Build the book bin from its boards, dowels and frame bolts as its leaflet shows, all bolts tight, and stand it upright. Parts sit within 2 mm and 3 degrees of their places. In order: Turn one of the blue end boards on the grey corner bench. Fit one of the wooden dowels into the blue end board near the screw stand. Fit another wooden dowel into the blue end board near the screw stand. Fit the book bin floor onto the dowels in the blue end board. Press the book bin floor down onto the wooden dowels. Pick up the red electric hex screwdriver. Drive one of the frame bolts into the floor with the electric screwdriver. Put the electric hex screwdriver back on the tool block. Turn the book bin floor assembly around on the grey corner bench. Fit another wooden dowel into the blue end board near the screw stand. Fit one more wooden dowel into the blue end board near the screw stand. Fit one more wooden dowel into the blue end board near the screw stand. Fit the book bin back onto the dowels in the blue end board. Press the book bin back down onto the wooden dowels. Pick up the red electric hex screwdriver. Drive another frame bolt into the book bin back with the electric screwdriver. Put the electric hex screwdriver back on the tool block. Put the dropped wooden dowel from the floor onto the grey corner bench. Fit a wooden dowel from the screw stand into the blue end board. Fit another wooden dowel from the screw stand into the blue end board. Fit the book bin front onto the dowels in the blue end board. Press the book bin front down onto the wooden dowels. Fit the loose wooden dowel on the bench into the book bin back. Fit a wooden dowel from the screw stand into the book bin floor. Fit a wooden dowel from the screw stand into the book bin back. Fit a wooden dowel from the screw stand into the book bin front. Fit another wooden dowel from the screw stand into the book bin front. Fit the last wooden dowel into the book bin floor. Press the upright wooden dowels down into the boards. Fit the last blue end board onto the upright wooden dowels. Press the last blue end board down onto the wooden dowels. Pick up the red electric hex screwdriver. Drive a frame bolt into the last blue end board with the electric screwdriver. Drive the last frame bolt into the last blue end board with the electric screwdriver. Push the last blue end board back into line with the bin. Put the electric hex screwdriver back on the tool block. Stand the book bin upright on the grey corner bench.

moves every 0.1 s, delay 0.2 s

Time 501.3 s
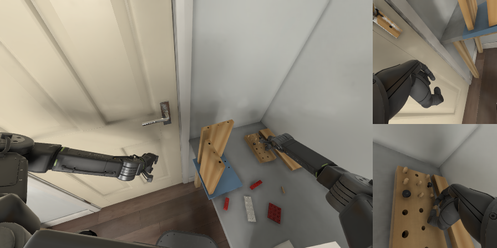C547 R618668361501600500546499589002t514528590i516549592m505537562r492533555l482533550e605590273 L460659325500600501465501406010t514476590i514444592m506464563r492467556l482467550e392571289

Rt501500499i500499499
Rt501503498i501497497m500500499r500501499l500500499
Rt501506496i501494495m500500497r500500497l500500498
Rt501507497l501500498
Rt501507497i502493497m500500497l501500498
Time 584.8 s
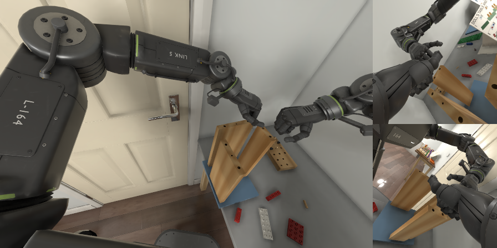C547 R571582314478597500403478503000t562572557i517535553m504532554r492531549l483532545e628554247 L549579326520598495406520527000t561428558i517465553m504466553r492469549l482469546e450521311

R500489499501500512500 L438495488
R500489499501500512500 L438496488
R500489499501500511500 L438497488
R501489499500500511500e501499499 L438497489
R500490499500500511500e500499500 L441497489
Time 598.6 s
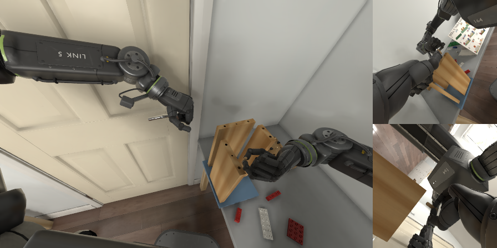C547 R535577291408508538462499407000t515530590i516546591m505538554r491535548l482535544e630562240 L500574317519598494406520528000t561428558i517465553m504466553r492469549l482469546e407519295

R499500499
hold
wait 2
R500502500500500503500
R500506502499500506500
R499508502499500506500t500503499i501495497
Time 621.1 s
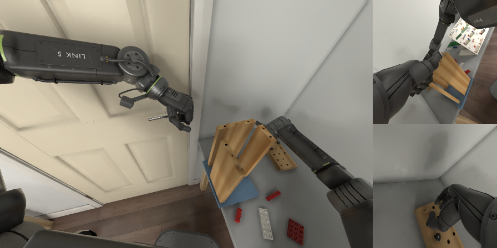C547 R610647361500600500573500569010t514523591i514556592m505536562r492534555l482533550e606592270 L500574317519598494406520528000t561428558i517465553m504466553r492469549l482469546e406519295

hold
R500507498
R500514498500499500500
R500516498
R499512499
R499509499
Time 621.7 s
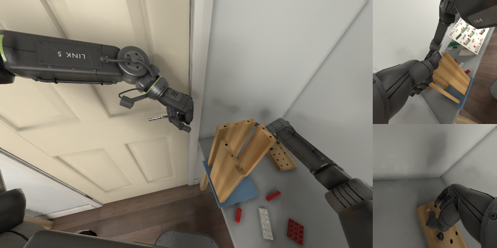C547 R610650361500600500572500569010t514523591i514556592m505536562r492534555l482533550e606593270 L500574317519598494406520528000t561428558i517465553m504466553r492469549l482469546e406519295

R499507499
hold
hold
hold
hold
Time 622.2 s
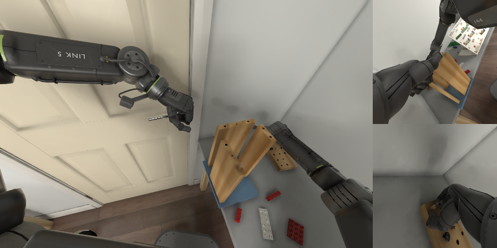C547 R610654361500600500572500569010t514523591i514556592m505536562r492534555l482533550e604594270 L500574317519598494406520528000t561428558i517465553m504466553r492469549l482469546e406519295

Rt501505500i501495500
hold
Rt500504500i501495500
Ri501494500
Ri500495500
Rt500501500i500494500
Rt500503499i500494499
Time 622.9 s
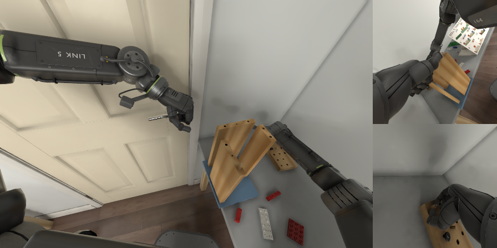C547 R610654361500600500572500569003t515528591i515550592m505536562r492534555l482533550e604594270 L500574317519598494406520528000t561428558i517465553m504466553r492469549l482469546e406519295

Rt500504499i500499499
Rt500501499i500498498
Rt501503498i501495497m500500499r500500499l500500499
Rt501506497i502492496m500500497r500500497l501500498
Rt501504498i501494497
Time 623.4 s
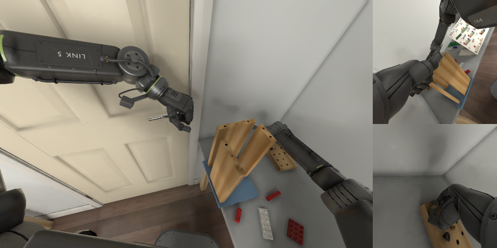C547 R610654361500600500572500569000t514530591i515546592m505536562r492534555l482533550e604594270 L500574317519598494406520528000t561428558i517465553m504466553r492469549l482469546e406519295

Ri500496498m500500497l501501498
Rm500500497r500500498l500500498
Ri501495498r500500498l500500498
Rm500500497r500500498l500500498
hold
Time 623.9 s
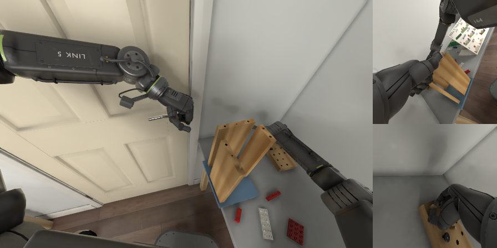C547 R610654361500600500572500569000t515530590i516544592m505536558r492534552l483533547e604594270 L500574317519598494406520528000t561428558i517465553m504466553r492469549l482469546e406519295

Rt501505498m500500498r500500498l500501498
R499498499t500504499i500496498m500501498r499501498
R499495499m500501499
R499492499t501503499i501497498m500501500
R500489500t501502499m500500502r500501501l500500501
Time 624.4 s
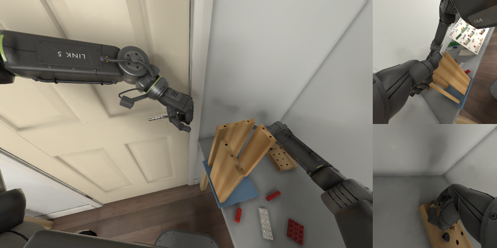C547 R610654361500600500572500569000t515530590i516544592m505537555r492534549l482534544e604594270 L500574317519598494406520528000t561428558i517465553m504466553r492469549l482469546e406519295

R500487500t500502499i500498499
R500487499r500500502
R499484499m500500501l500500501
R499480499m500500501
R500481499t501502499i501497499
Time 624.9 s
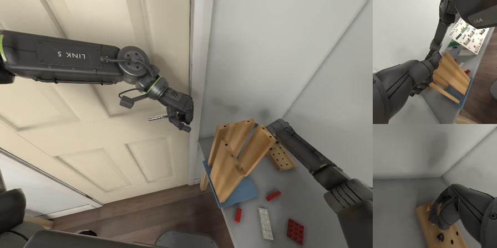C547 R610650361500600500572500569000t515532590i516542591m505537556r492535550l482534545e606593270 L500574317519598494406520528000t561428558i517465553m504466553r492469549l482469546e406519295

R500488499t501503499
Ri501497498m500500499r500500499
Rt500504499i500497498l501500499
Rt500502500i499499499
Rm500500501l501500500
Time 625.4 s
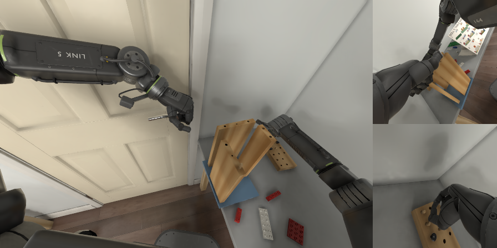C547 R610644361500600500572500569000t515532590i517541591m505537557r491535551l482534546e607591270 L500574317519598494406520528000t561428558i517465553m504466553r492469549l482469546e406519295

Rr500500501l500500501
Ri500499499
Rt500498500i499504500m500500502r500500502l500500501
Rt500492501i499511500m500500505l500499503
Rt500491501i498513501r500500502l500499503
Rm500500504l500499503
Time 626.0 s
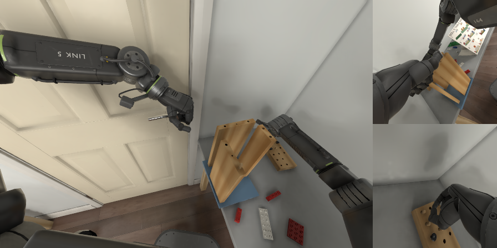C547 R610644361500600500572500569000t514532590i516543591m506537557r492535551l482534546e607591270 L500574317519598494406520528000t561428558i517465553m504466553r492469549l482469546e406519295

Rt500497499i499505500r500500502
hold
Rr500500502l501500501
Rt500499500
hold
Rr500499501
R500501499
R500503499
R499505499
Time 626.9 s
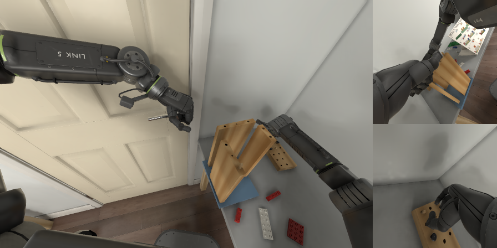C547 R610644361500600500572500569010t514523590i514556591m506537562r492535555l482533550e607591270 L500574317519598494406520528000t561428558i517465553m504466553r492469549l482469546e406519295

R499505499
R500505499
R500504499
hold
hold
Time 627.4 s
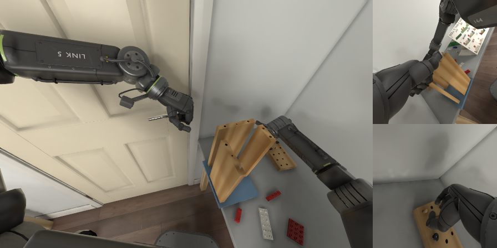C547 R610646361500600500572500569010t514523590i514556591m506537562r492534556l482533550e606592270 L500574317519598494406520528000t561428558i517465553m504466553r492469549l482469546e406519295

hold
R497507499500499500500
R496514499
R496516499500498500500
R497513499
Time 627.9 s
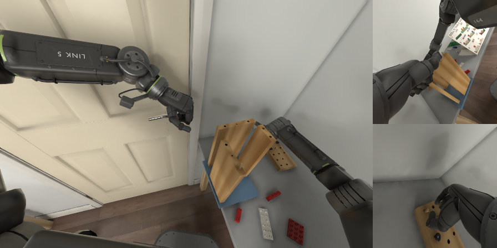C547 R610648361500600500572500570010t514523590i514556591m506537562r492534556l482533550e606593270 L500574317519598494406520528000t561428558i517465553m504466553r492469549l482469546e406519295

R499509499
R500507499
R500504499
hold
hold
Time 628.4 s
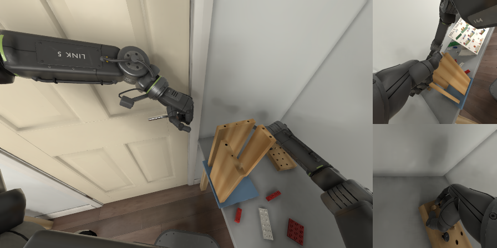C547 R609653361500600500571500571010t514523590i514556591m506537562r492534556l482533550e604595270 L500574317519598494406520528000t561428558i517465553m504466553r492469549l482469546e406519295

hold
Rt500503500i500497500
Rt500505500i500495500
hold
Ri500495500
Ri500495500
Rt500501500i500495500
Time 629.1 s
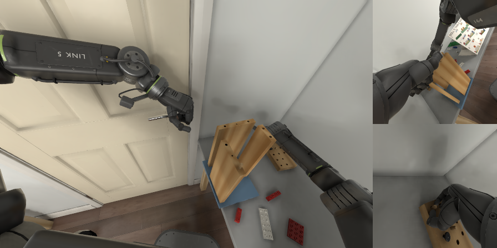C547 R609654361500600500571500571005t514527590i515552592m506537562r492534556l482533550e604595270 L500574317519598494406520528000t561428558i517465553m504466553r492469549l482469546e406519295

Rt500501500i501495500
Rt500503500i501495500
Rt500504500i500499500
Rt500500499i500499499
Rt501502498i501496497m500500499r500500499l500500499
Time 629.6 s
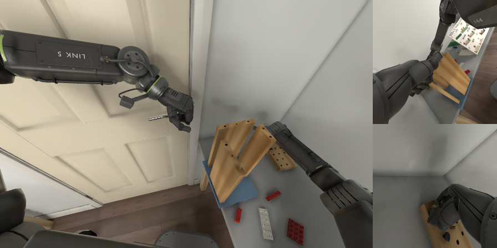C547 R609654361500600500571500571000t514529590i516546592m506537562r492534556l482533550e604595270 L500574317519598494406520528000t561428558i517465553m504466553r492469549l482469546e406519295

Rt501505497i501493496m500500497r500500497l500500498
Rt501504498i501495497
R499499499i501496498m500500497l501500498
Rt501503499i501497499m500500497r500500498l501500498
Rr500500498
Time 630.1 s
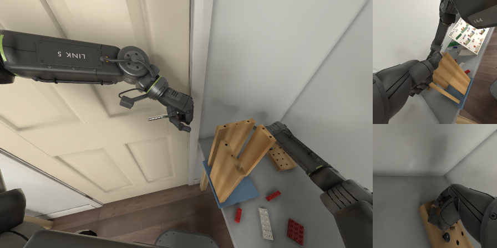C547 R609654361500600500571500571000t514530590i516545591m506537560r492534553l482533549e604595270 L500574317519598494406520528000t561428558i517465553m504466553r492469549l482469546e406519295

Rm500500497r500500498l500500498
Rr500501498
hold
R499497499t500502499l500501499
R499494499m500500501l500501500
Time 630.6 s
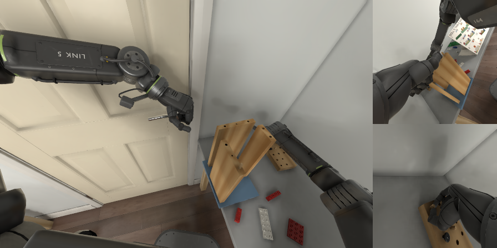C547 R609654361500600500571500571000t515530590i516545592m506537556r492534551l482533546e604595270 L500574317519598494406520528000t561428558i517465553m504466553r492469549l482469546e406519295

R499491499
R500489499r500500501
R500487499
R500486499i500498499
R499483499t501502500
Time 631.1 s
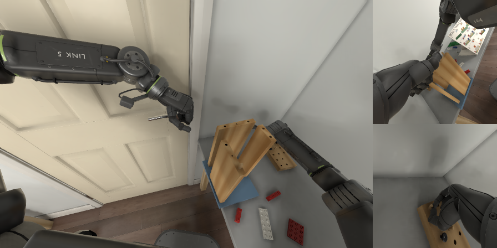C547 R609652361500600500571500571000t514531590i517543591m506537556r492534550l482534546e605594270 L500574317519598494406520528000t561428558i517465553m504466553r492469549l482469546e406519295

R499480499t500502500
R500483499i500498500
R500490499t500503499i500498499r500500499
Ri500497499r500501499
Rm500500499l500501499
